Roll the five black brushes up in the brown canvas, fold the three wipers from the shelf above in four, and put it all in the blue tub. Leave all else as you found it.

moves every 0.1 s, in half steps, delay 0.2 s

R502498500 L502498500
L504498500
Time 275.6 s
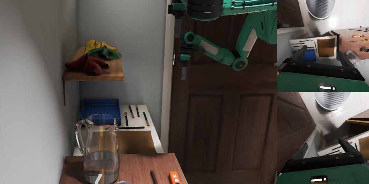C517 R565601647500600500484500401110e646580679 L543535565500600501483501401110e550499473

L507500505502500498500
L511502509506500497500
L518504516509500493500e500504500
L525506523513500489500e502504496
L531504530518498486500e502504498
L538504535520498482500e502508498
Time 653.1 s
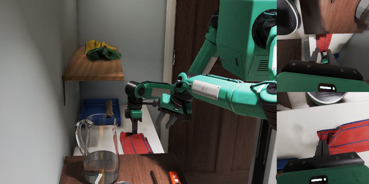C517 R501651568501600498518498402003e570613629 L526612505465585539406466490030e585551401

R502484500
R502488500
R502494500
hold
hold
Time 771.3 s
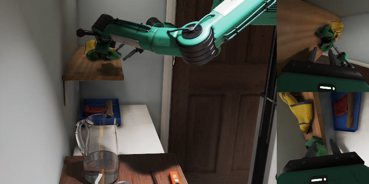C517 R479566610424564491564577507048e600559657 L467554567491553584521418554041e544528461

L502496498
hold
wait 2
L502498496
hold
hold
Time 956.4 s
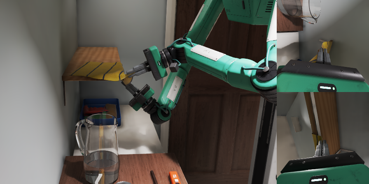C517 R488582552425434509434574493002e564559611 L493564507409540490460408495002e591546433

R513494506502498486500 L506496503
R517492508504496480500 L508494503
R521490509505496474500 L508494503
R523488507506496470500e515500564 L508494503498500498500
R523486507506496468500 L508494501
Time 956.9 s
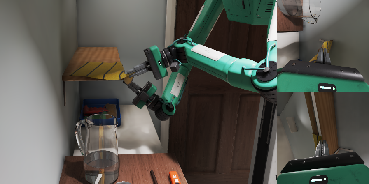C517 R490581553418443507442582494002e566560620 L494564507409540490460409495002e592546433

R521484507506496468500 L510492501
R521484507506494468500 L512494501
R519482506504494468500 L512494501500500498500
R515478508504494470500 L514492502
R515474508504494470500 L514490502500500496500
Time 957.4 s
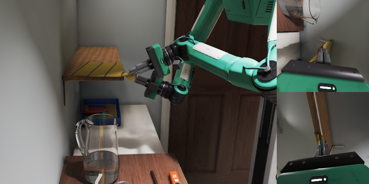C517 R495577554405470501470595497002e572560638 L496563508409541490459409496002e592546433

R513472508504494470500 L516492502500500496500
R511472507504494468500 L516490502500500496500
R509472507504494468500e496486532 L516490502501500494500
R509468507502494468500 L516488502501500494500
R507466505502494468500 L514486502501500494500
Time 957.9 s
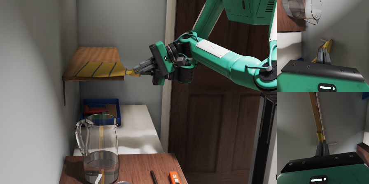C517 R499570556400499495499600500002e576557649 L500561508411544490456410495002e593546432

R505466505504496468500 L514484504501500494500
R505462505504498468500 L512480501501500492500
R504460502504500468500 L512476501501500492500
R502460502504500468500 L512474501501500490500
R500458502502500468500e460490481 L510472503501500490500
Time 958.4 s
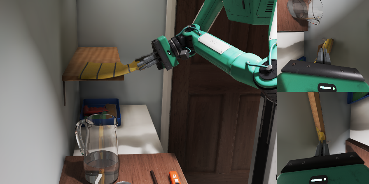C517 R500561558405530491530595503002e573554653 L503557508414550491450414495002e592545431

R498456502502500470500 L506470503501500488500
R498458500503500472500 L502468500502500486500
R496458500503500474500 L498464500500498486500
R494456499503500476500 L498460500500498484500
R494454501502500480500 L496458502502500482500
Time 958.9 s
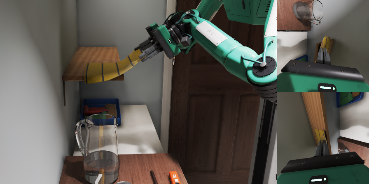C517 R499550558418556492556583506002e563552648 L504549508420559492441419494002e586544432

R494454501502500480500 L492458499502500480500
R492456499502502480500 L490456499502500480500
R492458499502502482500 L492456499502500482500
R494462499502500484500 L494462501502500484500
R496468502500500486500 L496468502502500486500
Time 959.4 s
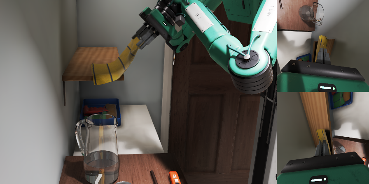C517 R497538558431572493571570508002e552549638 L502538508431572492428431493002e574540437

R498474502499500490500 L498474502501500490500
R500482500501500494500 L500482500501500494500
R502490500 L500490500
hold
hold
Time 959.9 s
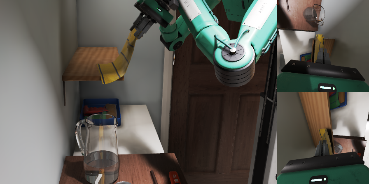C517 R495531558440579494579561508002e545546631 L500531508440580494421440492002e566537441

hold
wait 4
R502498504 L504500504
R501496508 L503500508
R501494512500500502500 L503500510
R500494516 L501500512
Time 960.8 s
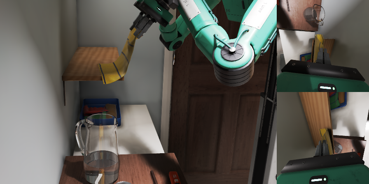C517 R495530558440579494579561508002e545546631 L500531508440580494421440492002e566537441

R500494516500500502500 L500500514500498500500
R500492516 L502498514
R500494514500500502500 L503498510
R501496510 L501498506
R502496504500500502500
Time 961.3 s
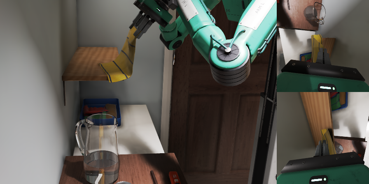C517 R494529562439579494578562508002e545545635 L500531511440580493421440491002e564538444

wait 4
R504498500
hold
hold
hold
R500494500500498502500 L500494502500500502500
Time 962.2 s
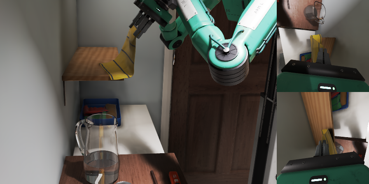C517 R494529563438578494577563508002e546545636 L500531512440580493421440491002e563538444

R494490499500498504500 L494488501500500504500
R488486499499500506500 L488482501499500506500
R484482498499500508500 L484478498499500508500
R480476498499500510500 L480472498499502512500
R476472499499500510500 L476466497498502514500
R474470497499500512500 L474464497498500514500
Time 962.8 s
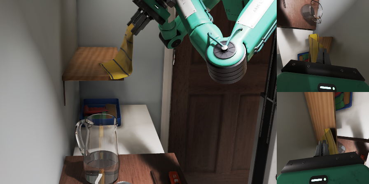C517 R492526562434575493575566508002e544544636 L497528512437577493423437491002e562536444

R474470497499500512500 L472464497498500514500
R472470497499500512500 L472464499498500514500
R472470499499500510500 L472466499498500514500
R472470499499500510500 L472468499499500512500
R470470496499500510500 L470468496499500510500
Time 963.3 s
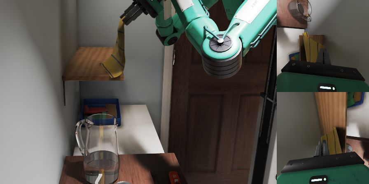C517 R484519561427568492567573507002e540540636 L489519511428569492432427493002e558532444

R468470496499500510500 L468470496499500508500
R468472496499500508500 L468470496499500508500
R466472496499500506500 L466472496499500508500
R466476496499500506500 L466476496
R464480496 L464480496500500504500
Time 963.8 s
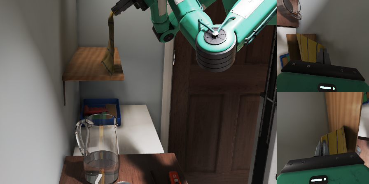C517 R474511561422562492561579507002e535536635 L480511510422562491438421494002e553528444

R464486496 L464486498
R468490498 L466490496
R472492499 L472492497
R480494498 L482494498500500498500
R488494499 L488494501
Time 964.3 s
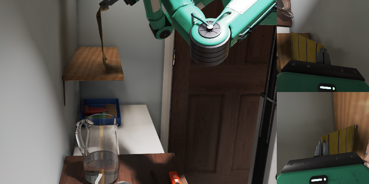C517 R464507559420560492559580507002e531532633 L469507509420560491441420494002e550524445

R496496500500498500500
hold
L504498500
hold
hold
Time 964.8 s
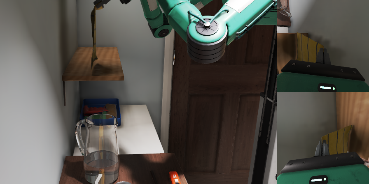C517 R460506559420560491559580507002e530530633 L466506509421561491440420494002e548523446

hold
hold
hold
hold
hold
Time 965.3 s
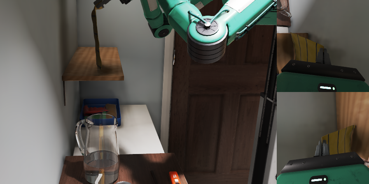C517 R460506559420560491560580507002e530530633 L466506509421560491440420494002e548523446

hold
hold
hold
hold
hold
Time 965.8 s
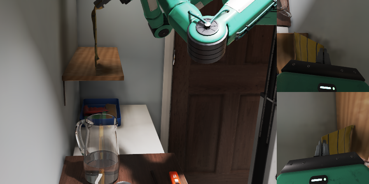C517 R460506559420560491560580507002e530530633 L466506509421560491440420494002e548523446

hold
hold
hold
hold
hold
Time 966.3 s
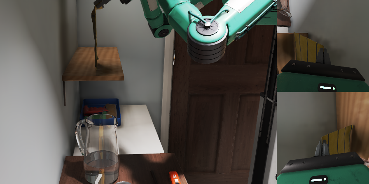C517 R460506559420560491560580507002e530530633 L466506509421560491440420494002e548523446

hold
hold
hold
hold
hold
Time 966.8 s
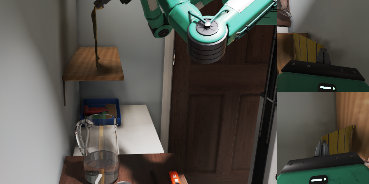C517 R460506559420560491560580507002e530530633 L466506509421560491440420494002e548523446

hold
hold
hold
hold
hold
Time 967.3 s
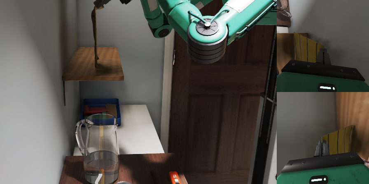C517 R460506559420560491560580507002e530530633 L466506509421560491440420494002e548523446

hold
hold
hold
hold
R498498500 L498500500
R494502501500502500500 L492502499
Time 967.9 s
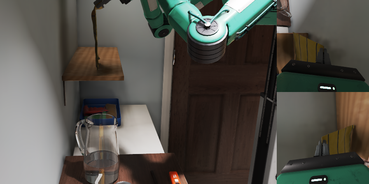C517 R460506559420560491560580507002e530530633 L466506509421560491440420494002e548523446

R488504501 L488504499
R486508500 L486508498
R486512500498500500500 L486512498
R490516501498500498500 L490516499502500500500
R498516500 L498516498
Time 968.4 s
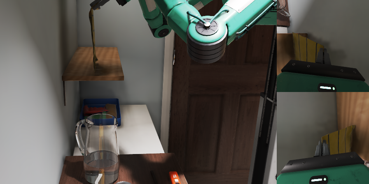C517 R457508559421560492560580507002e530530632 L462508508421561491440420494002e548523446

R508516501500502498500 L508516499
R518516502 L518516502500500498500
R526514503500500498500 L526514503500500496500
R530512504500500496500 L530512504500500496500
R532508504500500496500 L532510506
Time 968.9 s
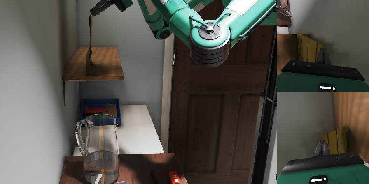C517 R458513559422562492562579506002e531532633 L463513508422562492439421493002e550526445

R534508504500500496500 L534508504500500496500
R536508504 L534508504
R534508504500500496500 L534508504500500496500
R532508504 L534510504
R534510504500500496500 L532512504498500496500
